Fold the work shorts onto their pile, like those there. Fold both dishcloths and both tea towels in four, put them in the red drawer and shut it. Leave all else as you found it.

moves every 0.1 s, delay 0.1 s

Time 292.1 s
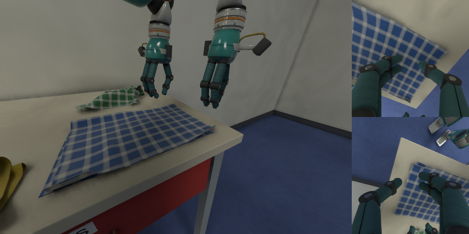C526 R525525326496600497438495422032t500475645i512524646m488524646e591447294 L486524349494600498562505579032t500525645i512476647m488476646e433455302 E500526

R495507497499516501500 L516506521500516502500
R494507497499516501500 L517507522500516502500
R494507498498515502500 L516507521499515502500
R496505499499512501500 L512505516500512501500
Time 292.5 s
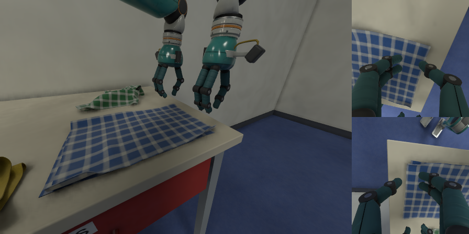C526 R522528325494600496421493439032t500475645i512524646m488524646e590449295 L493527359491600499579508561032t500525645i512476647m488476646e451460302 E500526

R498503499499508500500e499498500 L508503510501508501500
L503501505
L501501502500501500500
hold
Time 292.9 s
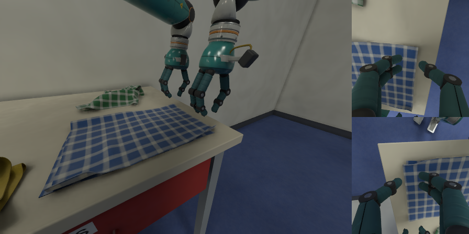C526 R521529324492600495414491450032t500475645i512524646m488524646e589449295 L497529364489599500586509550032t500525645i512476647m488476646e467465299 E500526

hold
R499511496 L499510499
R498521492 L498520499
R498526494 L499526499
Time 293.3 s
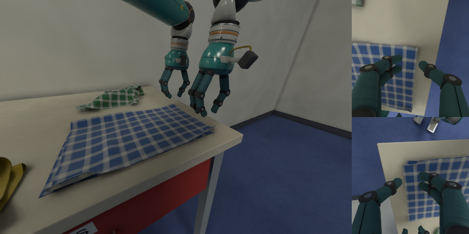C526 R521531323492600495414491450032t500475645i512524646m488524646e589450296 L497531363490599500586509550032t500525645i512476647m488476646e466466299 E500526

R499524499 L500524500
R500515500 L500515500
hold
hold
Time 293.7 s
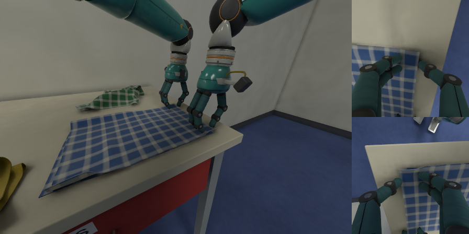C526 R520540322493600495414491450032t500475645i512524646m488524646e588455297 L497540363490599500586509550031t500525645i512476647m488476646e468472298 E500526

hold
Li500501500
R499501499500500501500t500504500i500497500m500497500 L498502499500500501500t500496500i500505500m500505500
R497501498t500507498i500495499m500494499 L497502498
R497501498499501501500t500509497i500493498m500493498 L496502498499500501500t500496500i500505500m500505500
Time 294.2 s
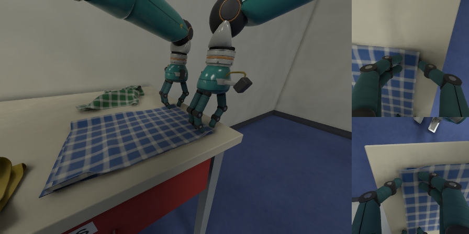C526 R520541322492600496414491450031t500475645i512523646m488524646e588455297 L497540363489599500586509550030t500524645i512478647m488477647e467471298 E500526

R497501499t500508498i500493499m500493499 L496502498t500496500i500505500m500505500
R497500499500500501500t500506499i500495499m500495499 L496502498t500496500i500505500m500505500
R497500498i500496500 L496502498499500501500t500496500i500505500m500505500
R497500499500500501500t500504500i500496500m500497500 L496502498499500502500t500496500i500505500m500505500
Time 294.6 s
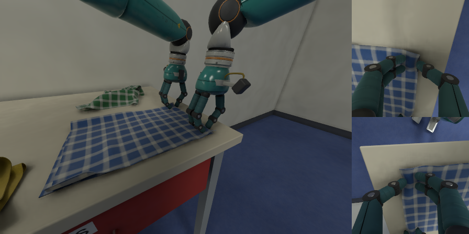C526 R519541321491599495414490450013t500485643i512516645m488516645e588455297 L495540362489599500586510550019t500519645i512484647m488483647e463471300 E500526

R497500499499500501500m500497500 L497502498t500496501i500505500m500505500
R497500499t500503500i500497500m500496500 L497502498i500505500m500505500
R497500499t500503499i500497499m500496499 L496502498t500496500i500505500m500505500
R498500499t500504499i500496499m500496499 Lt500495500i500506500m500505500
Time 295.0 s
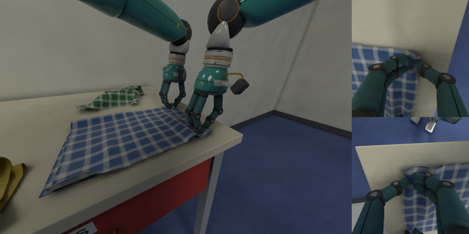C526 R518541320490599494414488450005t500489643i512512645m488512645e587456297 L494540362488599499586511550008t500515646i512490647m488490647e461470300 E500526

L497502499499500501500t500495500i500506500m500505500
R500500500500500501500 Lt500495500i500506500m500505500
Rt500502500i500498500m500498500 Lt500494499i500507499m500506500
R500501500t500503500m500497500 Lt500498499m500506500
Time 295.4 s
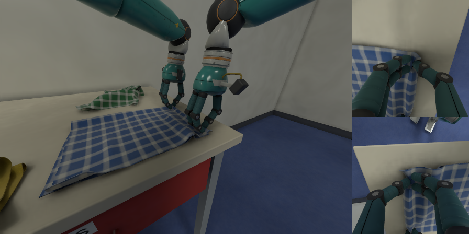C526 R517541320490599494414488450001t500491642i512509644m488510644e587456297 L494540362487599499586512550002t500513646i512494648m488494647e461470300 E500526

Ri500498500 Lt500493497i500506497m500504498
Rt500503499i500497499m500497499 Lt500489495i500508496m500506496
Rt500504499i500496499m500496499 Lt500486494i500510495m500508495
Lm500508496
hold
Rt500504498i500496499
R500500500t500505498m500496499
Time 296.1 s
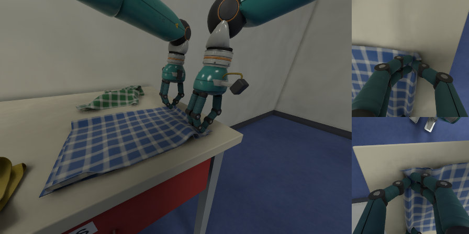C526 R517541320489599494414488450000t500492643i512508645m488508645e588456297 L494540361487599499586512550000t500512646i512496647m488496647e461470300 E500526

R500495500500500499500 L499497500500500500500
R499489499501500498500 L498491499501500499500
R497481498502500497500i500496499 L497482499502500497500
R496476497502500496500e492481500 L495476498502500496500
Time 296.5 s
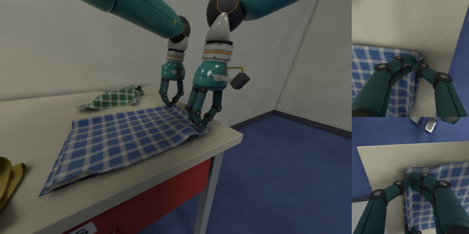C526 R517537320491599495414490450000t500493643i512507645m488507645e587454297 L493537361488599500586510550000t500511646i512497647m488496647e458468301 E500526

R493475496502500496500i500496499 L492474496502500496500
R490476494502500496500m500496499 L489475494502500496500
R487476492502500496500 L487476493502500496500
R486478491502500496500t500505498 L486478492502500496500
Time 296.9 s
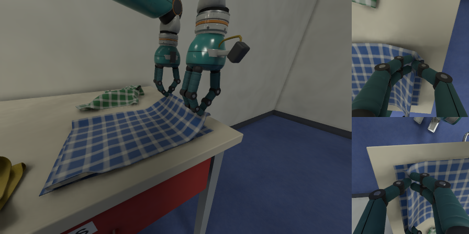C526 R513526318497600499413497450000t500493643i512507645m488507645e584446297 L490526359494600503586503550000t500511646i512497647m488496647e444459303 E500526

R485480490502500496500i500496498 L484480491502500496500
R484482490502500495500 L483482491502500495500
R481484489502500495500 L481483490502500495500
R481486489502500495500 L480485489502501495500
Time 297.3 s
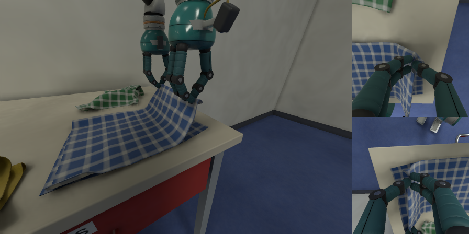C526 R505516313505600503414505450000t500493643i512507645m488507645e573438298 L482516354502600508586495550000t500511646i512497647m488496647e424451301 E500526

R485490491502500496500 L484490491501501496500
R489494493 L489494494501500497500
R495497497
R499499499500500500500 L499499500
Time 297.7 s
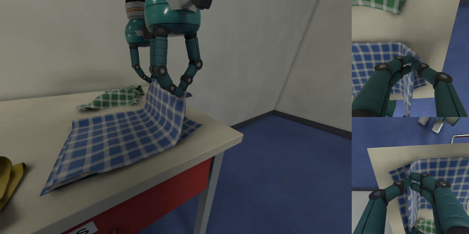C526 R500513310508600505414510450000t500493643i512507645m488507645e567435298 L477513351506599510586490549000t500511646i512497647m488496647e416449298 E500526

hold
hold
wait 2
B503495500
B508488500
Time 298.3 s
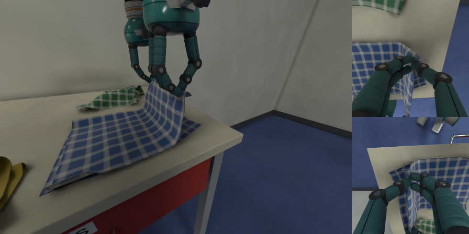C526 R500513310508600505414510450000t500493643i512507645m488507645e568435298 L477513351506599510586490549000t500511646i512497647m488496647e416449299 E500526

R502501501500500500500 B513480500
B517474500
L501501501 B519471501
B519471501
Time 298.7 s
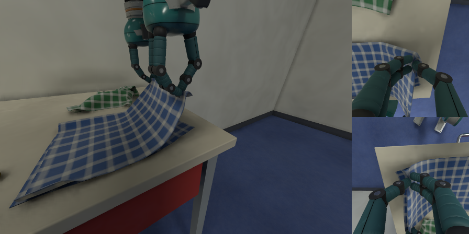C526 R500513310509600505414510450000t500493643i512507645m488507645e568435299 L477513351506599510586490549000t500511646i512497647m488496647e417449299 E500526

B517474500
B513479500
B508487500
L498499499500500500500 B503495500
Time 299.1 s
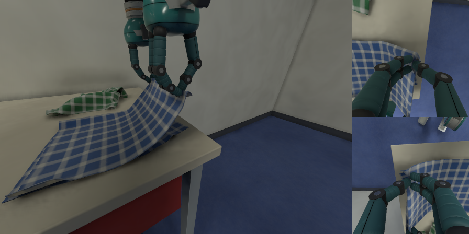C526 R500513310508600505414510450000t500493643i512507645m488507645e566435298 L477513351506599509586490549000t500511646i512497647m488496647e415449298 E500526

hold
hold
hold
hold
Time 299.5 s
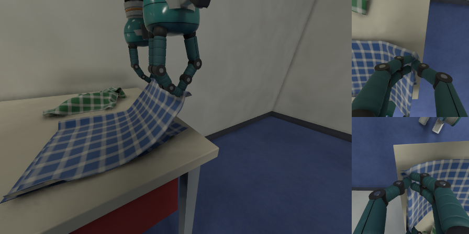C526 R500513310508600505414510450000t500493643i512507645m488507645e567435298 L477513351506599509586490549000t500511646i512497647m488496647e416449298 E500526

hold
L500500500
hold
hold
R504504501500500501500 L504504501499500501500
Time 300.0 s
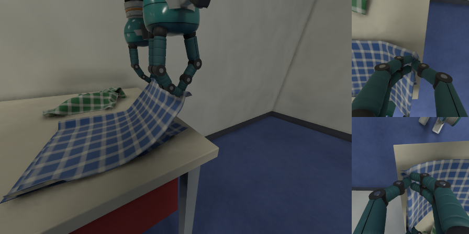C526 R500513310508600505414510450000t500493643i512507645m488507645e567435298 L477513351506599509586490549000t500511646i512497647m488496647e416449298 E500526

R507509503499500502500 L507509503499500502500
R511514505498500503500 L511514505498500503500
R514516506498500503500 L514517506498500503500
R515519506498500503500 L515519507498500503500
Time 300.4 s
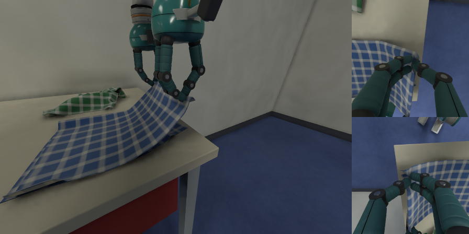C526 R504518312505600503414506450000t500493643i512507645m488507645e573439298 L480517353503600507587494549000t500511646i512497647m488496647e423453301 E500526

R514519507498500504500 L514520507498500503500
R513520507498500504500 L512520506497500504500
R512520506498500504500 L512520506497500504500
R512521506497500505500 L512521507497499504500
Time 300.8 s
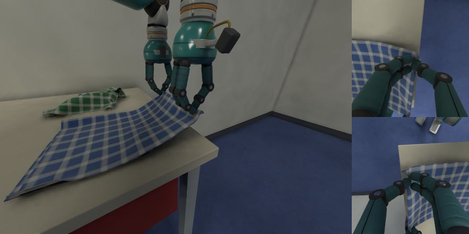C526 R509525314500600500413500450000t500493643i512507645m488507645e578444298 L485525355498600503587500549000t500511646i512497647m488496647e432457303 E500526

R512521507497500505500 L511522507498499504500
R512521508498500504500 L512521507498500504500
R512519507499500503500 L512519507498500503500
R509514505499500502500 L510514506498500502500
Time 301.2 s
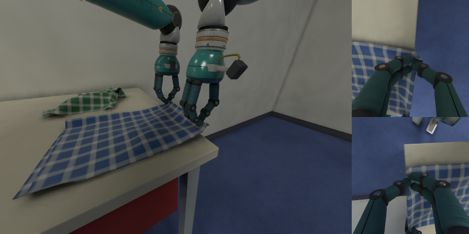C526 R514535317494600496414492450000t500493643i512507645m488507645e585451298 L491535358492600499586507550000t500511646i512497647m488496647e447464303 E500526

R507509504 L506509504
L503504502
hold
R500500500
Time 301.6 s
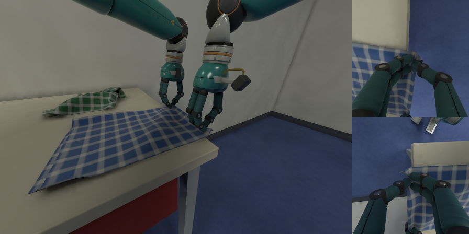C526 R517539319492600495414490450000t500493643i512507645m488507645e587454297 L494539360490599497586510550000t500511646i512497647m488496647e457469301 E500526

hold
R500500500
R498496500
R496490500
R494484501
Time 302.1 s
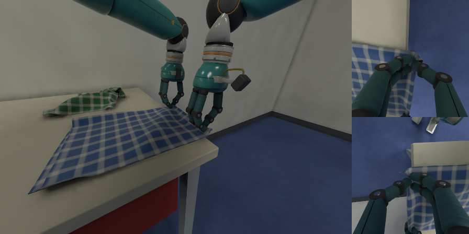C526 R517538319492600495414491450000t500493643i512507645m488507645e587453297 L494539360490599497586510550000t500511646i512497647m488496647e457469301 E500526

R492481501
R491479502e494487500
R491479502i500496499m500497499e494487500
R492478502e494489500
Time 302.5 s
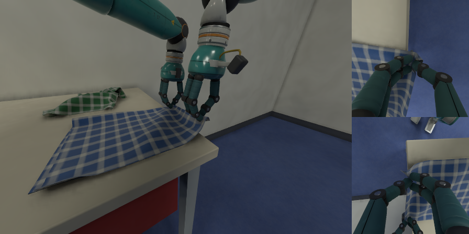C526 R513529320492600496414491450000t500494643i512507645m488504644e585448297 L494539360490599497586510550000t500511646i512497647m488496647e457469301 E500526

R493480501t500505498e496489499
R494483502i500495498
R496490501
hold
